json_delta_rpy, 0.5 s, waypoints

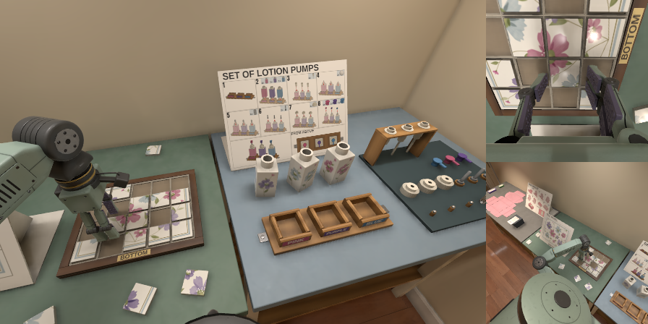R 605 224 41, 0 0 -100, -100 -1 0, 62. Base. Camera 237 -19 512, 72 -17 -68, -23 -97 0

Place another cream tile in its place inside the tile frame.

{"arm": {"position": {"x": -78.4, "y": 59.6, "z": 40.0}}, "base": {"forward": 0.1, "left": 0.7, "turn_left": 0.0}}
